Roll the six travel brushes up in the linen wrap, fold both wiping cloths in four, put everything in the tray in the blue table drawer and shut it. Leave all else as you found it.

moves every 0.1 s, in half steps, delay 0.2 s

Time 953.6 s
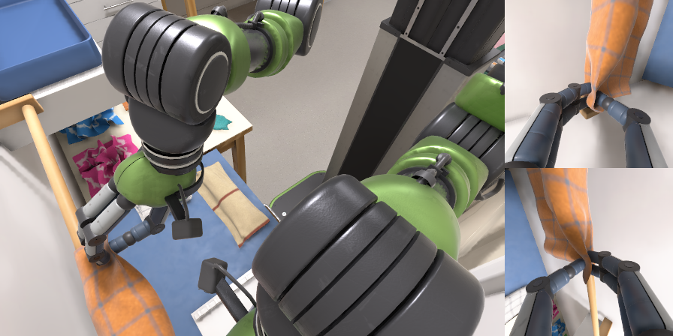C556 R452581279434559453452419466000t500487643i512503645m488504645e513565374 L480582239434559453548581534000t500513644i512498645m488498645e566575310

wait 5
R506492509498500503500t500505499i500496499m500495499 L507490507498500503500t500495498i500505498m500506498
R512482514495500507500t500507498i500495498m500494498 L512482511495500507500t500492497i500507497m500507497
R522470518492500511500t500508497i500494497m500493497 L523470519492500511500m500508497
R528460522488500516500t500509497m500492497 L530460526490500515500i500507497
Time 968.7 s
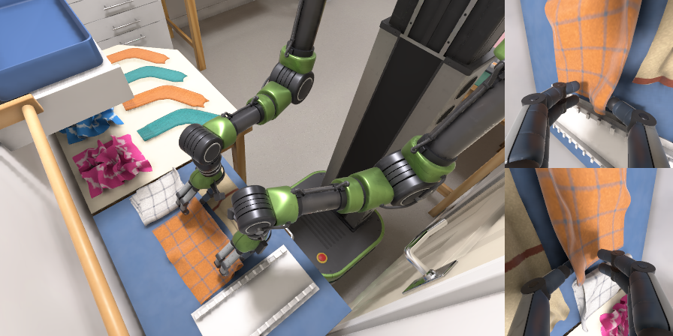C556 R453679341453582467433443453026t500478645i512521647m488521647e524633416 L482679301453582467567557547027t500522646i512479646m488479646e579632333

R515490510501500498500 L516490512
R518488513 L518488513
R521484512 L518484513
R518482513499500502500 L518482513
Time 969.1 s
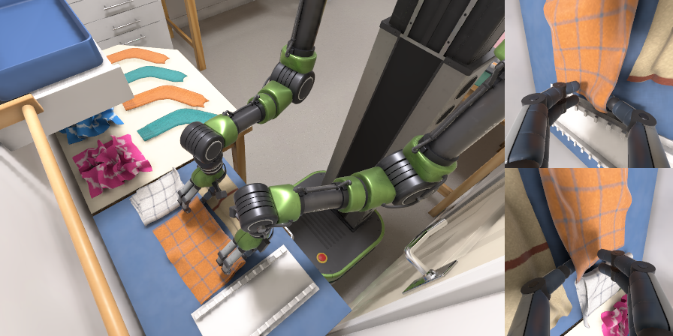C556 R454678343454582467433443452026t500478645i512521647m488521647e525633417 L483678302454582467567557548027t500522646i512479646m488479646e581632334

R516480512 L516478512499500502500
R513478509498500503500 L513478509498500503500
R511474508497500505500 L510476507497500505500
R508474506497500505500 L508474503497500505500
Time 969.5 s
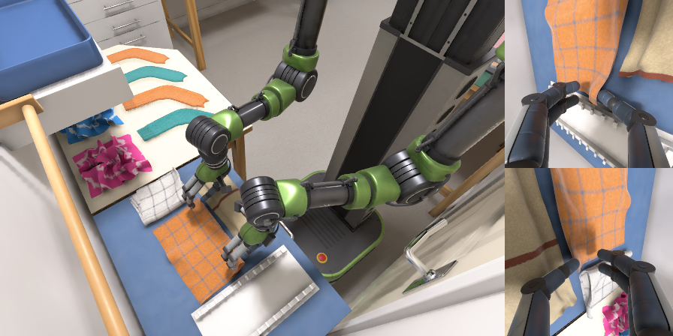C556 R458675345453582467433443452026t500478645i512521647m488521647e528633420 L487675304453582467567557548027t500522646i512479646m488479646e584633335

R505474503497500505500 L506474502497500505500
R503472500497500505500 L503472502497500505500
R501472498497500505500 L502472501497500505500
R500474500497500505500 L500474500497500505500
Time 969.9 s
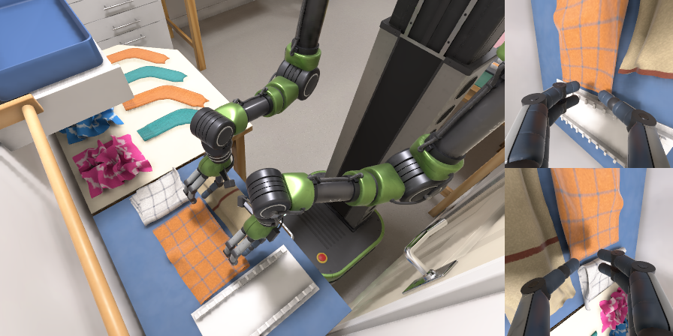C556 R459671346451580465435440454026t500478645i512521647m488521647e529634421 L488671305451580465565560546027t500522646i512479646m488479646e586633336

R500476500497500505500 L500476500497500505500
R502480501497500505500 L500480500497500505500
R502486501 L502486501
R502492501 L502492501
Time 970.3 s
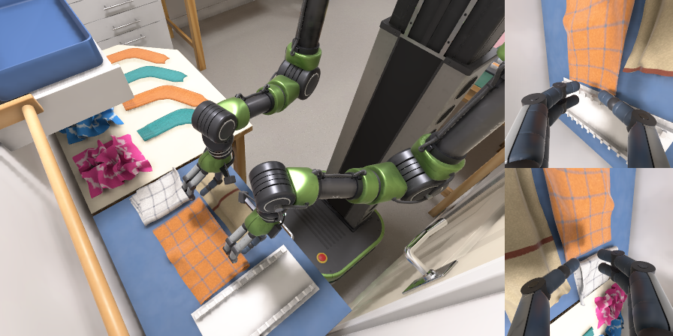C556 R459666346449578463436437455026t500478645i512521647m488521647e530634422 L488666305449578464564563545027t500522646i512479646m488479646e587633336

L502496501
hold
hold
R496500495498504499500t500499500i500502500m500502500 L502498501502494501500t500501500i500499500m500499500
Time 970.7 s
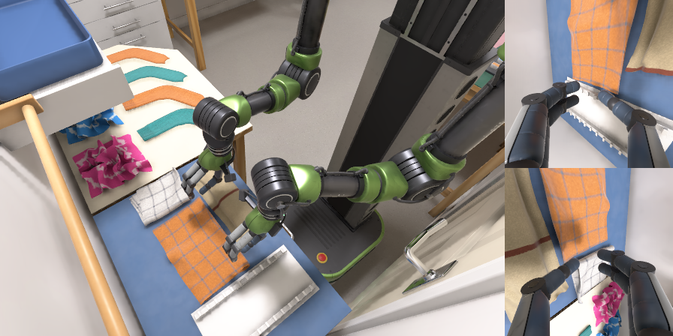C556 R459665345448577463437436456026t500478645i512521647m488521647e530634422 L488665305448577463563564545027t500522646i512479646m488479646e587633336

R491500489495510497500 L503500502505488503500
R482500477492520494500 L503502502507480507500
R475502470490528490500 L504504501511472508500t500501500
R469502464489534488500 L506504502515466510500
R466502461488536486500 L506504502518462510500
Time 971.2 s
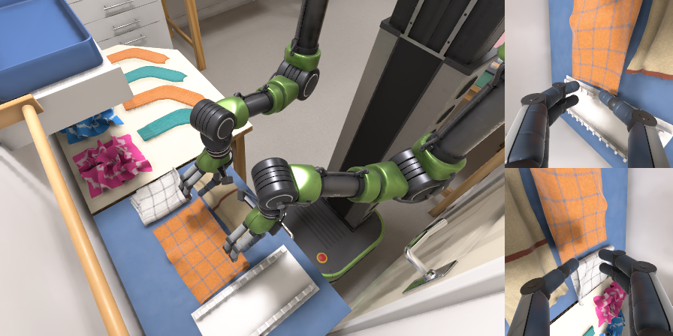C556 R456665343447577464432436463029t500477645i512522647m488523647e527633419 L488665305449577461557564552028t500523646i512478647m488478646e588633336

R466502459489538485500 L504504505518462510500
R467504460489538485500 L501504508519462508500
R468506458490538483500 L498506513518462505500
R470506459488538482500 L494506515519462504500
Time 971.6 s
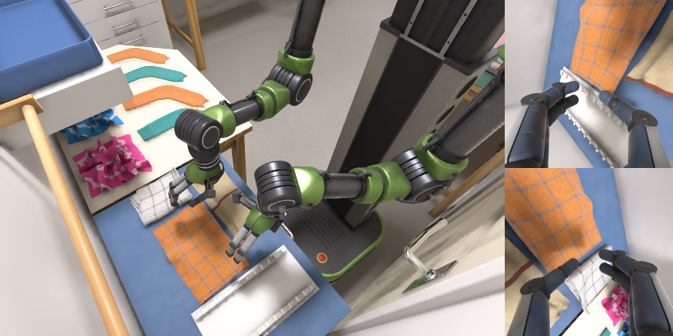C556 R451666336447579470422440481029t500477645i512523647m488523647e522632413 L488666305453578458541561568029t500524646i512478647m488478647e588633336

R471506458489538480500 L491506516521462505500
R473506459491536481500 L491506516521462505500
R477506457492536480500 L488508516522464503500
R483506459492536480500 L486508520523464502500
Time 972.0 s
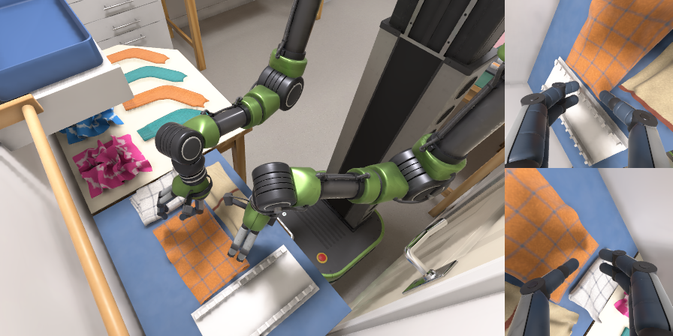C556 R445667329450584478414449505029t500477645i512523647m488523647e515628405 L487667307461582457521553582029t500524646i512478647m488478647e587633336

R492506460493538478500 L482508522523464502500
R498508462493536478500 L478508524523464499500
R502508462496536478500 L476508524523466499500
R501508464496536478500 L476508524524466497500
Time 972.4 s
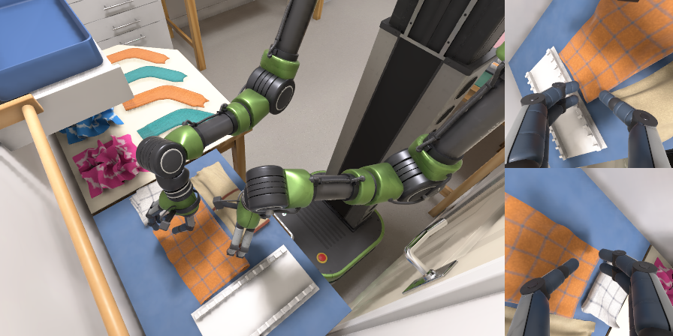C556 R441669321456589486412461527029t500477645i512523647m488523647e508624398 L485669311470587461500541591029t500524646i512478647m488478647e584633335

R501508464497536476500 L476508524526466498500
R504508466496536475500 L476508524526466498500
R511508471496534475500 L475510522525466496500
R516510474498534474500 L472510522525466496500
